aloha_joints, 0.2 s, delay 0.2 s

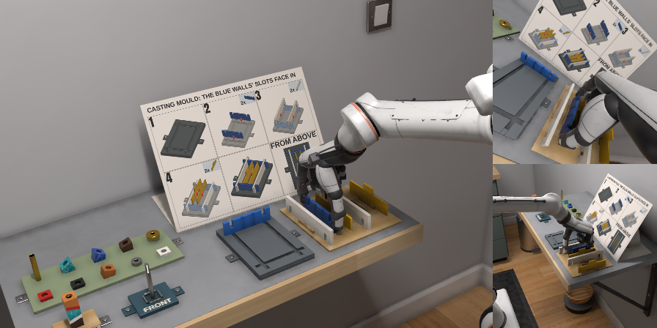R joints -11 -15 120 -24 45 7, 540 74 42, 0 0 -100, 100 0 0, 74, tips 21 2 177, 21 134 179, 9 61 92, -14 58 83, -30 56 78. Torso joints 311. Camera -462 752 803, 79 -40 -47, -48 -87 -8
[-0.200, -0.257, 2.102, -0.421, 0.784, 0.122, 0.54, 0.021, 0.002, 0.177, 0.021, 0.134, 0.179, 0.009, 0.061, 0.092, -0.014, 0.058, 0.083, -0.030, 0.056, 0.078, 0.311]

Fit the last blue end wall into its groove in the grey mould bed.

[-0.204, -0.275, 2.013, -0.435, 0.909, 0.057, 0.44, 0.022, 0.019, 0.178, 0.022, 0.118, 0.180, 0.009, 0.061, 0.093, -0.014, 0.059, 0.083, -0.029, 0.056, 0.079, 0.311]
